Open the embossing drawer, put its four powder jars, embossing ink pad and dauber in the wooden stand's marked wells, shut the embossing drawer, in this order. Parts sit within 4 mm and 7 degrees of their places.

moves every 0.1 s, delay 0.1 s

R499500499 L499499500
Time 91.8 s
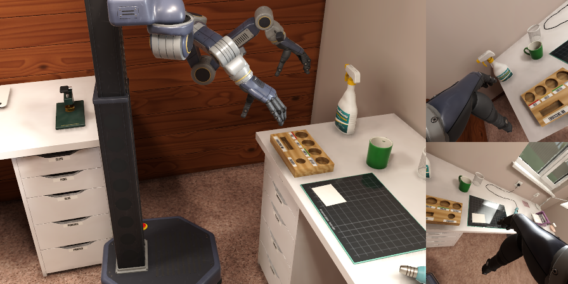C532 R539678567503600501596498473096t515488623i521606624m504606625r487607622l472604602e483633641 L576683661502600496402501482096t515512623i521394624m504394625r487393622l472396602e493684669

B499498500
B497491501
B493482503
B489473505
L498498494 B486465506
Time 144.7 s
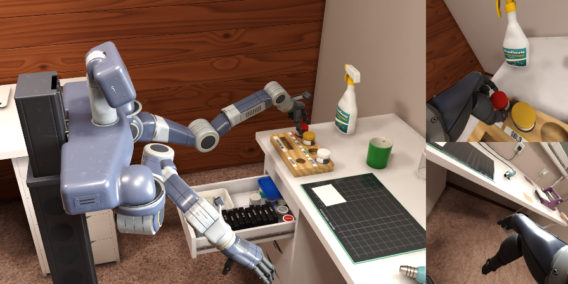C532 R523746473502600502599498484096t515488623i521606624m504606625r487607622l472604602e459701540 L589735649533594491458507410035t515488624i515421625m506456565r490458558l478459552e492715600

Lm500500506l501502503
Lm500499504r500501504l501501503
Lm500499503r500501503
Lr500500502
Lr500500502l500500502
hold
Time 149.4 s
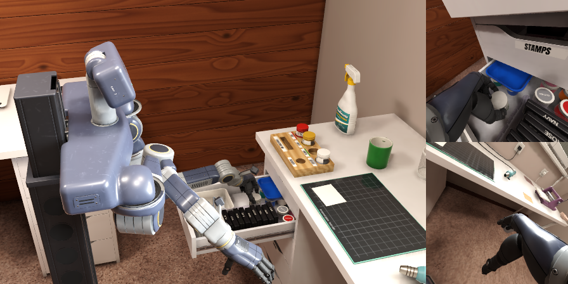C532 R523746473502600502599498484096t515488623i521606624m504606625r487607622l472604602e459701540 L544801623540591488471500404027t515483624i515425625m506456574r490460566l479461559e442760574

L500481500t501482497i501517497
L500467499m500500497r500500497l501499497
L500456499t501482497i502517496m500500497r500500497
L500451499m500500497r500500497l500500498
L500450498t502483497m500500497r500500497l500500498
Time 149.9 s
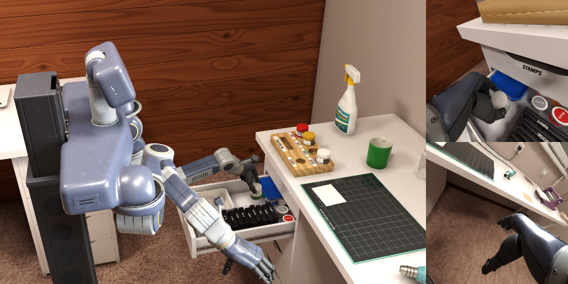C532 R523746473502600502599498484096t515488623i521606624m504606625r487607622l472604602e459701540 L544785623540591488472500404025t515481624i515427625m506456570r490460562l479460556e444759575

L501448496500502500500m500500497r500500497l500500498e516495512
L503447495500503500500e519493515
L503447494500504500500m500500497r500499497l500499498
L504446492500505500500
L506445491500506500500
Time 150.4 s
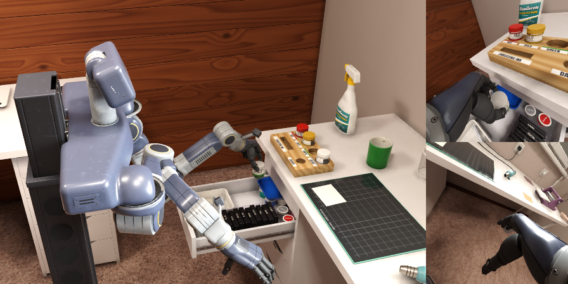C532 R523746473502600502599498484096t515488623i521606624m504606625r487607622l472604602e459701540 L545760622540591487468500405025t515481624i515427625m506456566r490460559l479460553e453756581

L508446491500506500500m500499498r500499499l500499498
L513448492500506500500
L521451494500506500500
L533461496500506500500r499499499
L543471498499506500500
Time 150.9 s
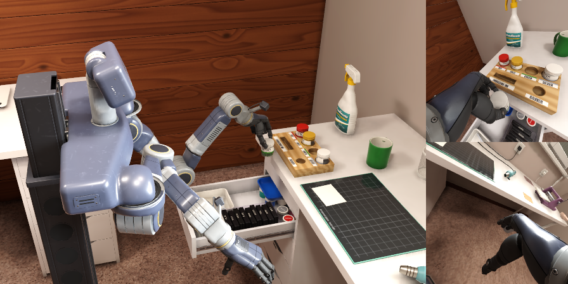C532 R523746473502600502599498484096t515488623i521606624m504606625r487607622l472604602e459701540 L553730617538591482457500410025t515481624i515427625m506455563r490458557l478459551e471745589

L549484500500504500500
L552495502500503499500
L553503503500503499500
L552506504500503499500
L545507504
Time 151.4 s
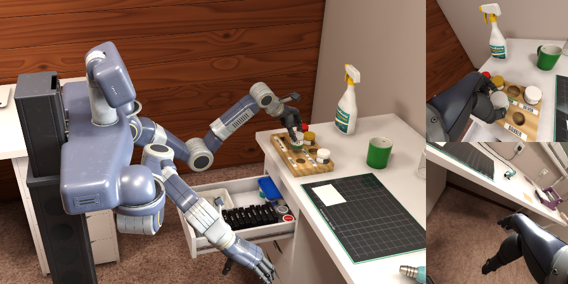C532 R523746473502600502599498484096t515488623i521606624m504606625r487607622l472604602e459701540 L581725618536591478449499414025t515481624i515427625m506455563r490458556l478458551e488729592

L536506503501501499500
L524504502
L514502501
L506501500500500499500
L502501500
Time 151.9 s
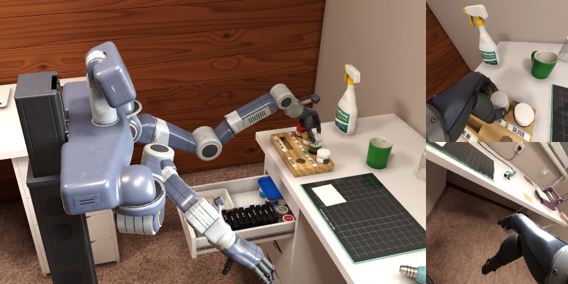C532 R523746473502600502599498484096t515488623i521606624m504606625r487607622l472604602e459701540 L596727619535591478448500415025t515481624i515427625m506455563r490458556l478458551e495717591

hold
hold
L499499499
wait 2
L499503499
L500508500
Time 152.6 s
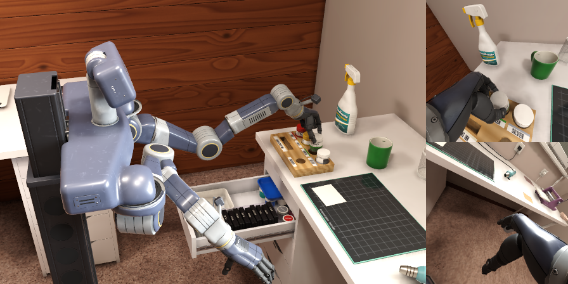C532 R523746473502600502599498484096t515488623i521606624m504606625r487607622l472604602e459701540 L596728619536591478448500415025t515481624i515427625m506455563r490458556l478458551e495717591

L500511500
L499511499
L499509499
L499507499
L499505499
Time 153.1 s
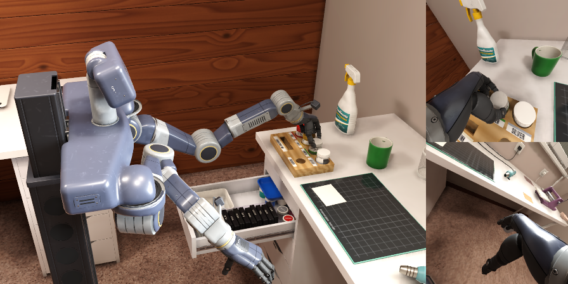C532 R523746473502600502599498484096t515488623i521606624m504606625r487607622l472604602e459701540 L597733619536591478448500415025t515481624i515427625m506455563r490458556l478458551e494719591

L499503499t501487498i502513498r500499500
Lt500496499i500504499
Lt500501500i500499500r500501500
Lt500502500i500498500r500501500
Lt500503500i500497500
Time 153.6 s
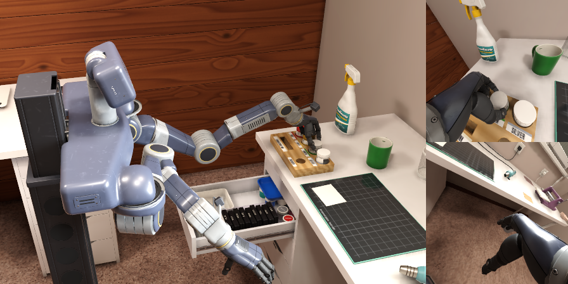C532 R523746473502600502599498484096t515488623i521606624m504606625r487607622l472604602e459701540 L596735619536591478448500415028t515483624i515426625m506455563r490458556l478458551e493720591

Lt500504500i500496500
Lt500506500i500493500m500501505r500500503l500501503
Lt500504500m500502507r500501504
Lm500501509r500501507l501502506
Ll501501503
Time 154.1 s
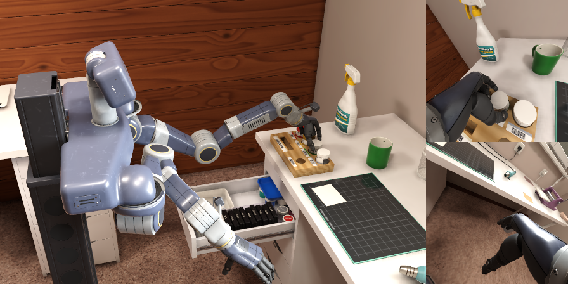C532 R523746473502600502599498484096t515488623i521606624m504606625r487607622l472604602e459701540 L596735619536591478448500415036t515489624i515418625m506457568r490459559l478460553e493720591

Lm500499504r500500504l500500502
Lr500500502l500500502
Lr500500502
Lm500500501
Lr500500501l500500502
L499496499t500503500i500496500
L495483498t500512500i500487500l501500501
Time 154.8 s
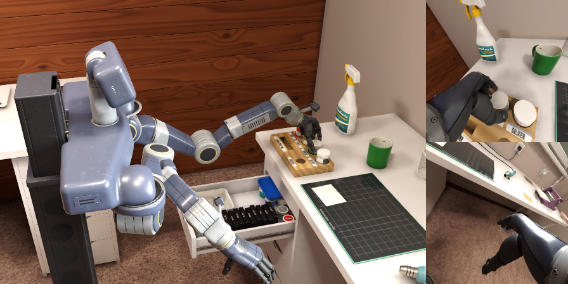C532 R523746473502600502599498484096t515488623i521606624m504606625r487607622l472604602e459701540 L596735619536591478448500415037t515489624i515418625m506456574r490459565l478461558e493720591

L489471496501499500500t500520500i500480500l501500501
L472477490501497500500i500483499e492512502
L456491483500495501500t500510499
L448500481500494502500
L446501481500494502500
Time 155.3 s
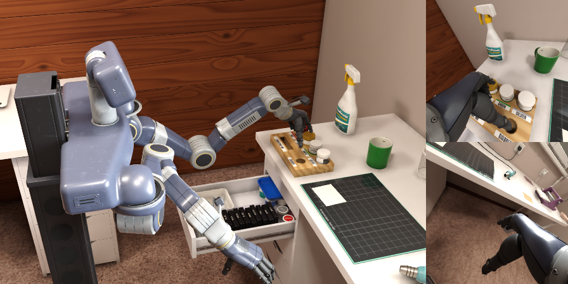C532 R523746473502600502599498484096t515488623i521606624m504606625r487607622l472604602e459701540 L585726616537591480452500412068t515509624i515396624m506456574r490459566l479461560e490726591

L446501481500494502500
L447502481500494502500
L447505481500494502500
L447508481500493503500
L448512481500492503500
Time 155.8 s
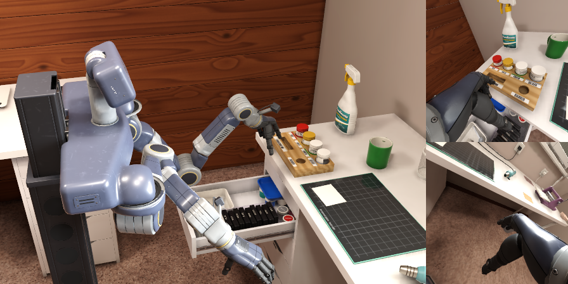C532 R523746473502600502599498484096t515488623i521606624m504606625r487607622l472604602e459701540 L554728605537592485464500407069t515510624i515396624m506456574r490459566l479461560e478741586

L450516481501492503500
L451520481501491503500
L452524481500490503500
L455528482500489504500
L457532483501488504500
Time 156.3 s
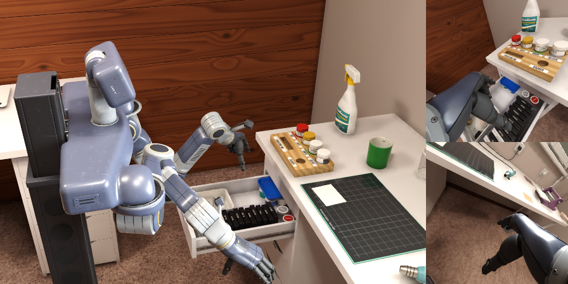C532 R523746473502600502599498484096t515488623i521606624m504606625r487607622l472604602e459701540 L528738596535593492480500402069t515510624i515396624m506456574r490459566l479461560e461753578

L459535483501488503500
L461537483500488503500
L462538484500488504500
L463538484501488504500
L463538485501488503500
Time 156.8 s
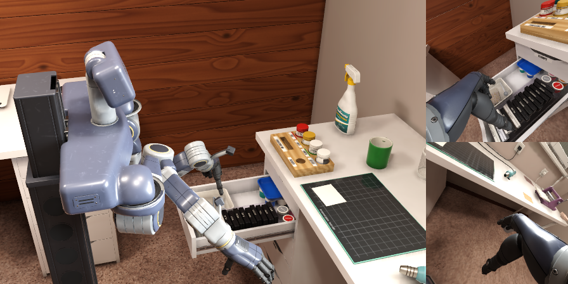C532 R523746473502600502599498484096t515488623i521606624m504606625r487607622l472604602e459701540 L506758588530595501503500400069t515510624i515396624m506456574r490459566l479461560e435760570

L464538485501488503500
L467541486500489503500
L472543488500491502500
L481540492500494502500
L490534496500497501500
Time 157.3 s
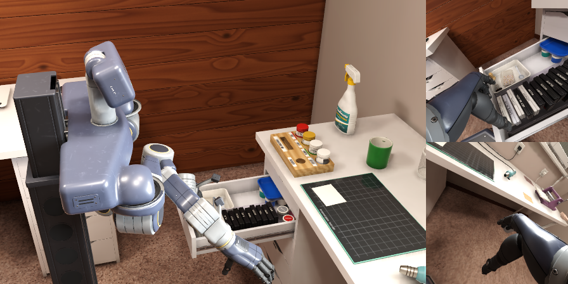C532 R523746473502600502599498484096t515488623i521606624m504606625r487607622l472604602e459701540 L490778582526596507521502402069t515510624i515396624m506456574r490459566l479461560e411758568

L496524499e490497494
L499514500
L500506499
hold
hold
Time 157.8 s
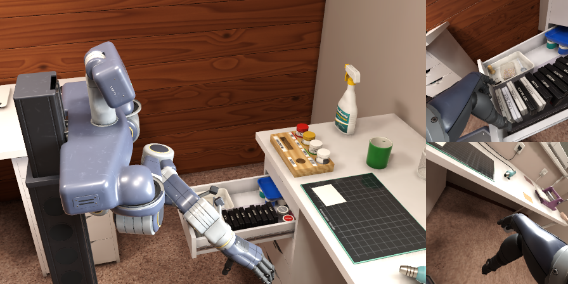C532 R523746473502600502599498484096t515488623i521606624m504606625r487607622l472604602e459701540 L487790581525597508524502403069t515510624i515396624m506456574r490459566l479461560e406756566

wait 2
L500507501
L500515501
L499516501
L499513500
L500508500
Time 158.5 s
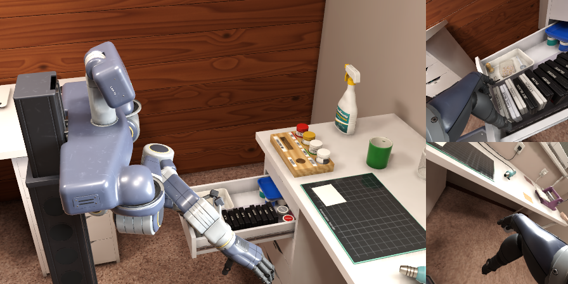C532 R523746473502600502599498484096t515488623i521606624m504606625r487607622l472604602e459701540 L487795581525597508524502403069t515510624i515396624m506456574r490459566l479461560e405756566

L500504500
hold
hold
hold
Lt500492501i500505501
hold
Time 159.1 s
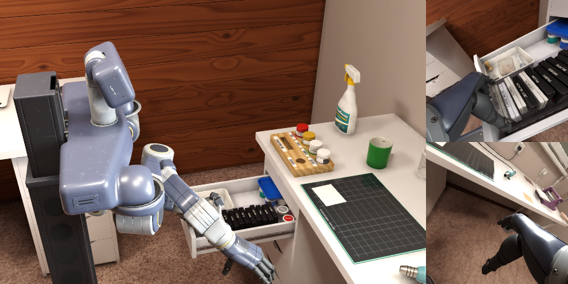C532 R523746473502600502599498484096t515488623i521606624m504606625r487607622l472604602e459701540 L487797581525597508524502403069t515510624i515396624m506456574r490459566l479461560e405756566

Li500506501
Lt500492501i500505500
Lt500492501i500503500
Lt500492502i500504501
Lt500483502i500512502m500500497r500500498l500500498
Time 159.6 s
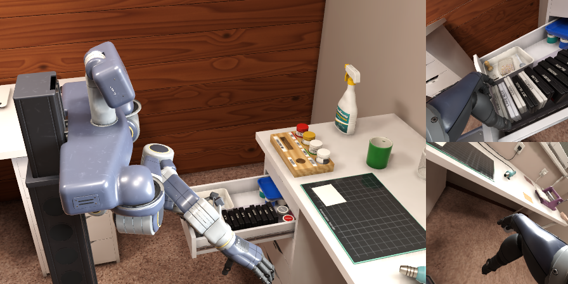C532 R523746473502600502599498484096t515488623i521606624m504606625r487607622l472604602e459701540 L487797581525597507523501403063t515508623i515403625m506456574r490459566l479461560e405756566

Lt501475502i501522502r500500497
Lt501473502i501522502m500500497l501500497
Li501523501m500500497r500500497
Lt500475501m500500497r500500497l501499498
Lm500500497l500500498
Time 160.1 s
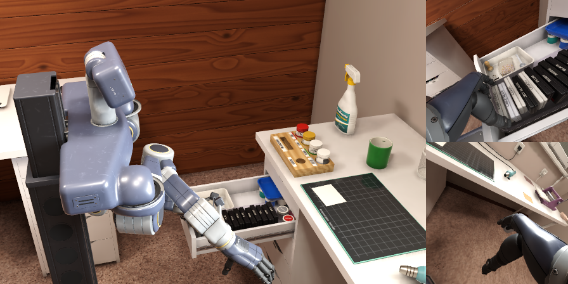C532 R523746473502600502599498484096t515488623i521606624m504606625r487607622l472604602e459701540 L487797581525597508524502403060t516505624i515404626m506456571r490460563l479461557e405756566

Lm500500497r500500497l500500498
L499496500
L499489500m500500497r500499497l500499498
L500477499
L500466499m500500497r500499498l500499498
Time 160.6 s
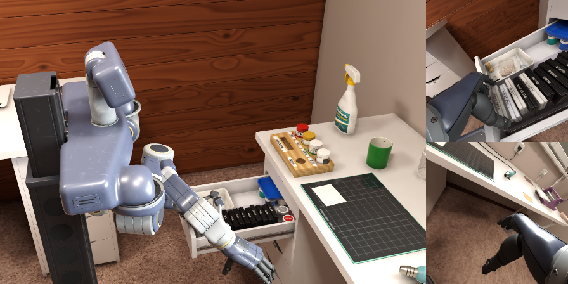C532 R523746473502600502599498484096t515488623i521606624m504606625r487607622l472604602e459701540 L487794581525597508524502403060t515504624i515404626m507456566r490459559l479460554e405756566

L500460500
L500458500
L506461508m500499499r500499499l500499499
L516466520
L523471530
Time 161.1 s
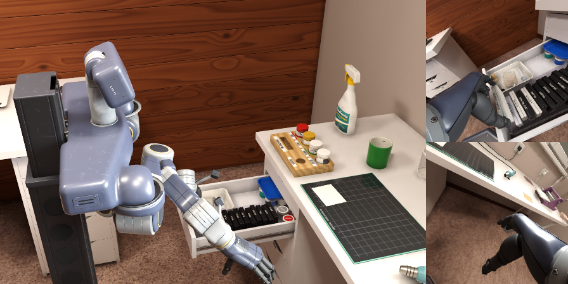C532 R523746473502600502599498484096t515488623i521606624m504606625r487607622l472604602e459701540 L489773584525597508523502403060t515504624i515404626m507456563r490458557l478459552e413758567

L527475536
L528475537
L527472536e546499508
L525468534e548496503
L524464530e551492497
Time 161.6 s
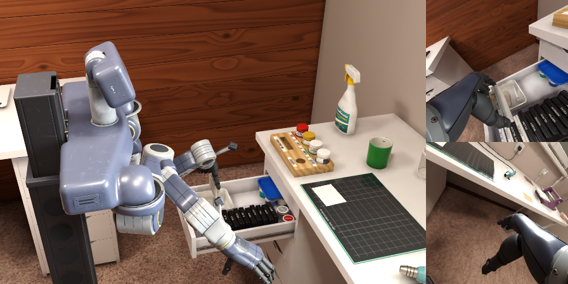C532 R523746473502600502599498484096t515488623i521606624m504606625r487607622l472604602e459701540 L504759603524597508524502403060t515504624i515404626m506455563r490458556l478458551e436760570

L522462528e553488496
L521461527e553483499
L522460527e552478500
L523460528e552473497
L527463526e550468492
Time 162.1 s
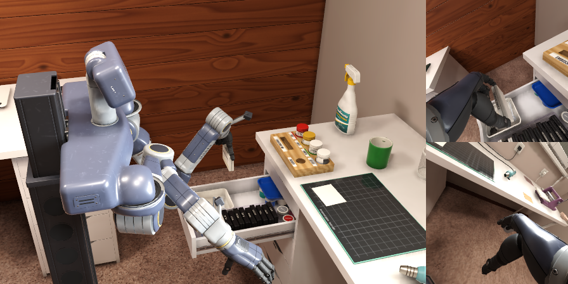C532 R523746473502600502599498484096t515488623i521606624m504606625r487607622l472604602e459701540 L516740617524597507524502403060t515504624i515404626m506455563r490458556l478458551e465752570

L532467524e547464489
L538472521501499500500e542461487
L543478518e535462492
L548484514e527466501
L550491511e521471507
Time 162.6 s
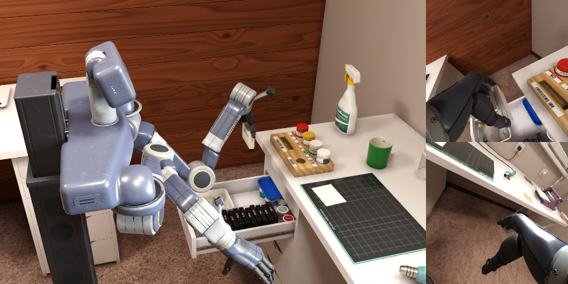C532 R523746473502600502599498484096t515488623i521606624m504606625r487607622l472604602e459701540 L538723630524597507524502403060t515504624i515403626m506455563r490458556l478458551e489732565

L552498508
L552504505
L548506502
L540506500
L529505501
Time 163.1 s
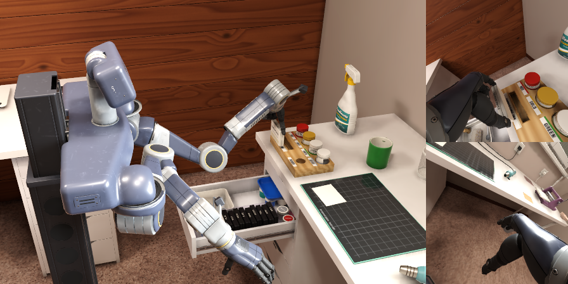C532 R523746473502600502599498484096t515488623i521606624m504606625r487607622l472604602e459701540 L565724633523597508524502403060t515504624i515403626m506455563r490458556l478458551e499716569

L518503500
L509501500
L504500500
hold
L499500499500500499500
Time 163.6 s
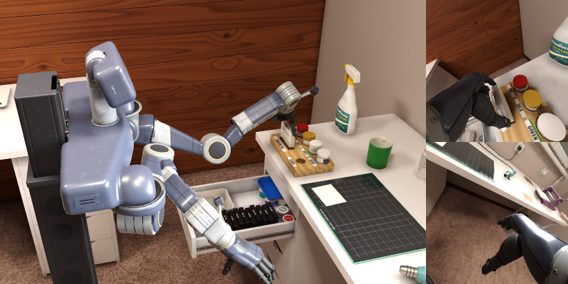C532 R523746473502600502599498484096t515488623i521606624m504606625r487607622l472604602e459701540 L572725634524597508524502403060t515504624i515403626m506455563r490458556l478458551e502710572

L499499499
hold
hold
hold
L498500503495500500500
L497501505491501501500
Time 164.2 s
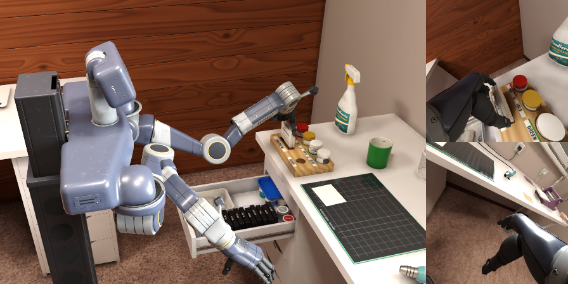C532 R523746473502600502599498484096t515488623i521606624m504606625r487607622l472604602e459701540 L573725634525597507524501403060t515504624i515404626m506455563r490458556l478458551e502710572

L497503505493501500500
L498505503496500499500
L498504503
L498502504500500500500
L499502501503500501500
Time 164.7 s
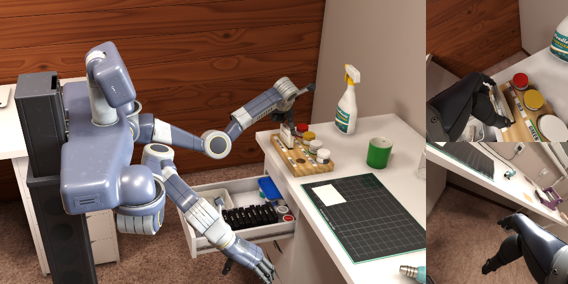C532 R523746473502600502599498484096t515488623i521606624m504606625r487607622l472604602e459701540 L572727636525597498524492403060t515504624i515404626m506455563r490458556l478458551e502708575

L499503497506500502500
L500506495507500502500
L500507495507500501500
L500507497505500501500
L499505498
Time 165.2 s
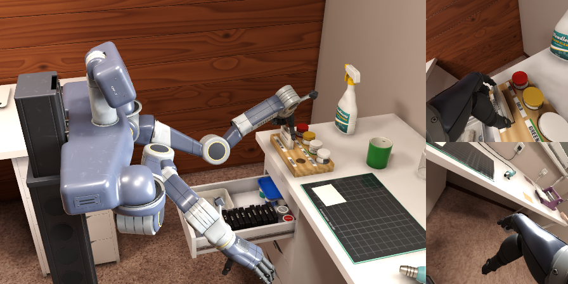C532 R523746473502600502599498484096t515488623i521606624m504606625r487607622l472604602e459701540 L572731634522597507524501403060t515505624i515404626m506455563r490458556l478458551e501711573

L499503499t499475501r499499499
L499503500t499481502i501517502
Lt500494501i501506501r500499500
Lt500501500i500499500r501501500
Lt500502500i500498500
Lt500503500i500497500
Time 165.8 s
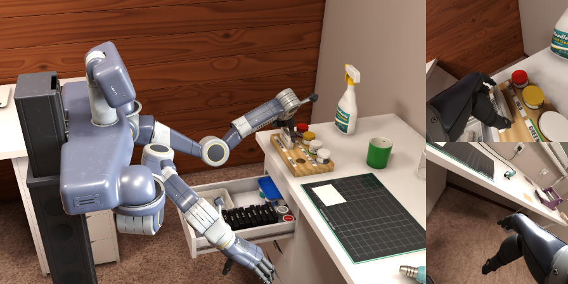C532 R523746473502600502599498484096t515488623i521606624m504606625r487607622l472604602e459701540 L572732634522597508524502403062t515506624i515404626m506455563r490457556l478458551e501713573

Lt500503500i500496500
Lt500503500i500496499m500501505r500502503l501502502
Lt500501500i500497499m500501506r499501506l500501502
Lt500499500m500500506r499501505l500502505
Lm500500506l500501505
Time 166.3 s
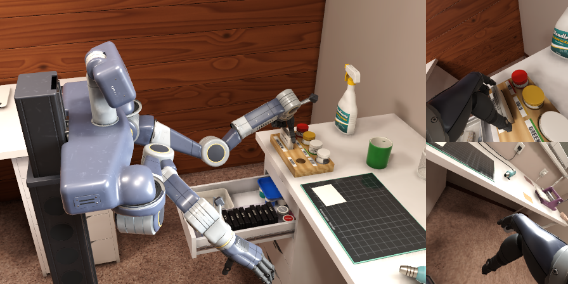C532 R523746473502600502599498484096t515488623i521606624m504606625r487607622l472604602e459701540 L572733635522597508524503403068t515511623i515400625m507456567r491460559l478460553e501713573

Lm500500505r500500502l500501503
Lm500501504r500500502l501500502
Lr500500502l501500502
Lr500500502
Lm500500501r500500502
L499496499t500492501i500502500r500500502l500500501
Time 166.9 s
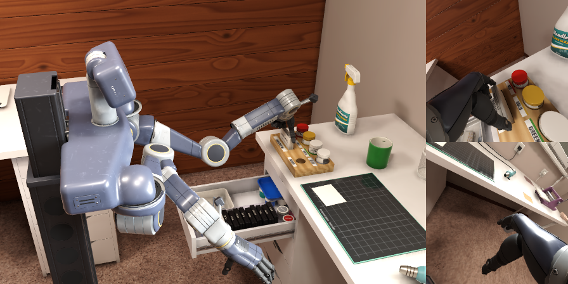C532 R523746473502600502599498484096t515488623i521606624m504606625r487607622l472604602e459701540 L572733635522597508524503403067t515510623i515399625m506457574r490460564l479461558e501713573

L497484499t500484501i500510500
L492473499500501500500
L475478497499505502500t500496501i500502500
L457490494499508504500t500486500i500511500m500500497r500500498l500500498e489527486
L447498494499510504500t501477498i501522499r500500497l501500497
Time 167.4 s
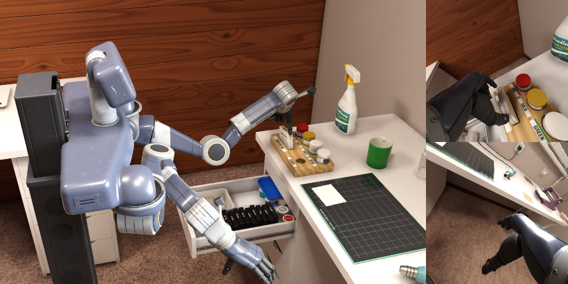C532 R523746473502600502599498484096t515488623i521606624m504606625r487607622l472604602e459701540 L570725634522597507522502402048t515496624i515409626m506457574r490460566l479461559e501713572

L445500494498510504500t501475498i501524499m500500497
L445505494498511505500t500504500i500494499m500500502r500500502l500500502
L446509494498512506500t499505501i499493500
L448515494498512506500t499500501i499501500
L450520494498513506500t500496500
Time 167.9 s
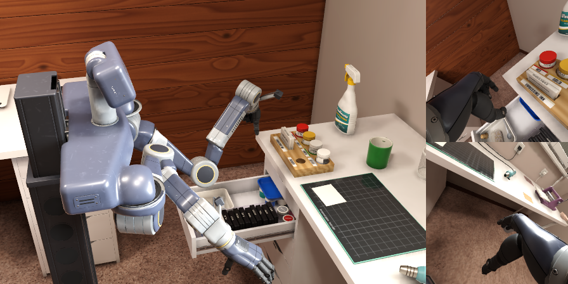C532 R523746473502600502599498484096t515488623i521606624m504606625r487607622l472604602e459701540 L539726631514599500501500400031t515484625i515419626m506457573r490460565l478461559e491731567

L453526495497513506500t500494500i500507500
L456531496497513506500t500496499i500504499
L459536496498514506500t500487498i501510498m500500498r500500498l501500498
L462538496498514506500t500499500i500503500m499500500r500500501l501500500
L464539496498514506500t500495499i501507499m500500499r500500499l501500499
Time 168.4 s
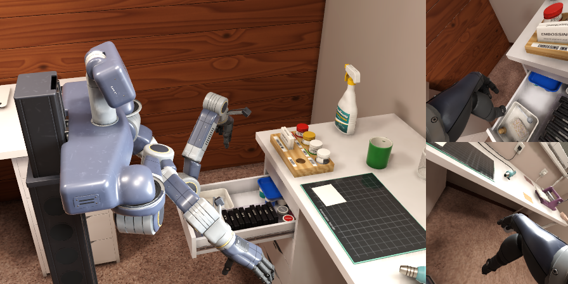C532 R523746473502600502599498484096t515488623i521606624m504606625r487607622l472604602e459701540 L516739629504600494479496402019t515477624i515428625m507457574r490460566l478461560e474747566

L464539496497514505500t500505501i500497501m500500501r500500501l500500501
L464539495497513505500
L464539496498513506500
L464540495498514506500
L465540495498514505500
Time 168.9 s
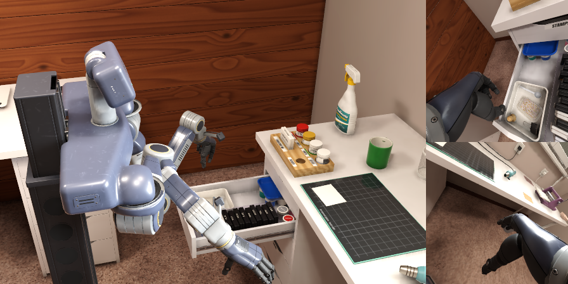C532 R523746473502600502599498484096t515488623i521606624m504606625r487607622l472604602e459701540 L494763626490599491453487413017t515475625i516431625m506457574r490460566l479461560e447759565

L468542496498512505500
L472544497498510504500
L482541498499506502500
L491534498499503501500
L497524498
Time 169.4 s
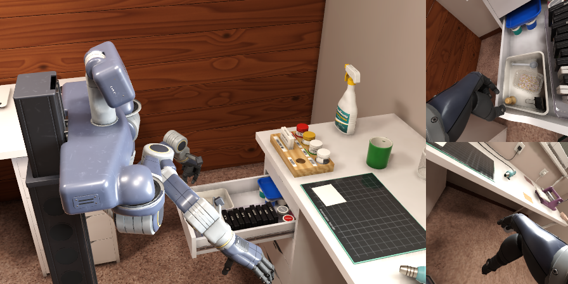C532 R523746473502600502599498484096t515488623i521606624m504606625r487607622l472604602e459701540 L478784625481598490438480424017t515476625i516430626m506457574r490460566l479461560e416759564

L499514499
L499506500
L500501500
hold
L500499499
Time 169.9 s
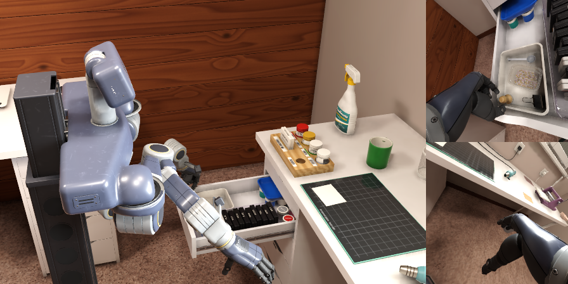C532 R523746473502600502599498484096t515488623i521606624m504606625r487607622l472604602e459701540 L477794625480597490437479425017t515476625i516430626m506457574r490460566l479461560e412758564

hold
hold
L499507500504503501500t500498500i500501500
L499514501507506501500t500499500e481495505
L498515500505505501500
L498512500t500495500i500504500
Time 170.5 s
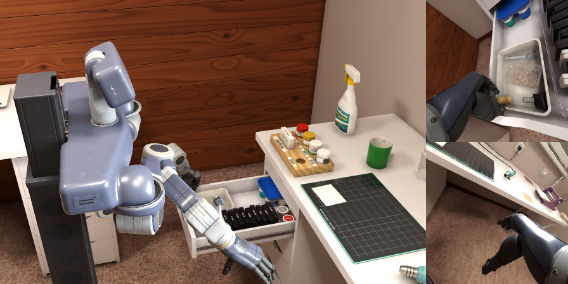C532 R523746473502600502599498484096t515488623i521606624m504606625r487607622l472604602e459701540 L477798625478598497433483428015t515474625i516431626m506457574r490460566l479461560e408757565

L499508500t499495500i499505500
L499504500t499495500i499505500
Lt500495500i500506500
Lt500495500i501506500
L500500499t500497499i500504499
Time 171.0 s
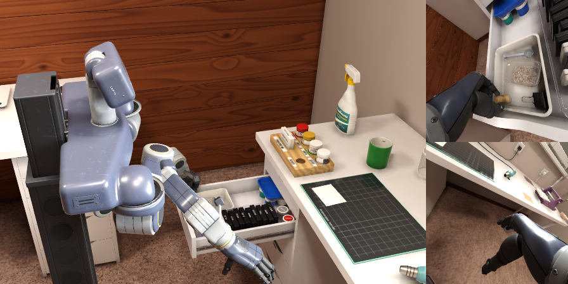C532 R523746473502600502599498484096t515488623i521606624m504606625r487607622l472604602e459701540 L477801626478598497432483428008t515469625i515436626m506457574r490460566l479461560e406757565

Lt501492497i501508497m500500498r500500498l500500498
L500499499t501487495i502513495m500500497r500500497
L499492499t501485495i502514495l501500497
L499482500m500500497r500500497
L500469500m500500497r500500497l501499497
L500458499t502486496m500500497
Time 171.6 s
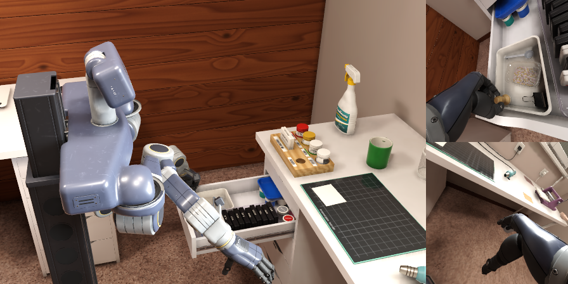C532 R523746473502600502599498484096t515488623i521606624m504606625r487607622l472604602e459701540 L477798626478598497432483428005t515468624i515438625m507457571r490460563l479461557e407757565

L502453499m500500497r500500497l500500498
L506453499500499500500m500500497l500500498
L514454496500498500500m500500497r500499497l500500498
L521456494500497501500
L529459493500497501500m500500497r500499498l500499498
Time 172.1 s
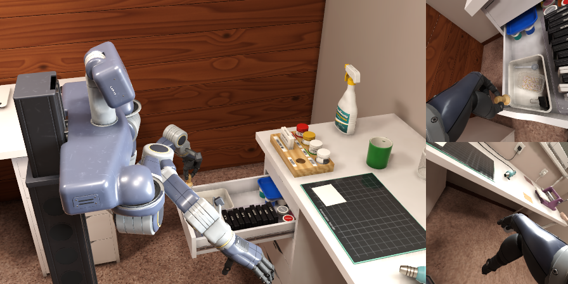C532 R523746473502600502599498484096t515488623i521606624m504606625r487607622l472604602e459701540 L479776625479598497433484427006t515468624i515438625m507456567r490460559l479460554e425760564

L535462492500496500500
L538464492500496500500
L538464491500496500500m500499499r499499499l500499499
L538464491500496500500
L538465492500496500500e549473497
